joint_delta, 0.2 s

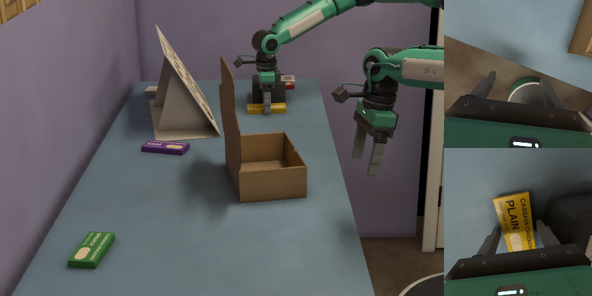R joints 71 72 -94 86 85 -68 24, 545 -556 18, 0 0 -100, -16 -99 0, 71. L joints 87 61 -95 122 75 -79 62, 514 276 152, 17 0 -98, -1 -100 0, 86. Torso joints 634. Base. Camera 1005 1595 727, -13 -92 -36, -99 16 -4

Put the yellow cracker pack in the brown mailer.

R501500500499501499499482
